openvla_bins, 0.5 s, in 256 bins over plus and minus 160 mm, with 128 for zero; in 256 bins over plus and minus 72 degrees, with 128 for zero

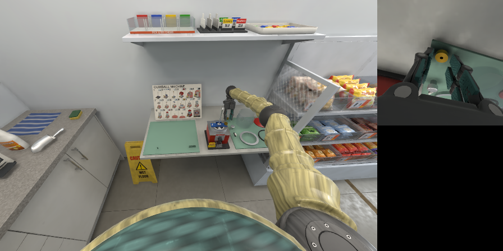R 350 -70 1116, 2 91 41, 100 -3 4, 37. Base. Head -14 44. Camera 761, 0 -72 -70

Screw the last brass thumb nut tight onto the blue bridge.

128 128 128 128 128 128 43 128 128 128 128 128
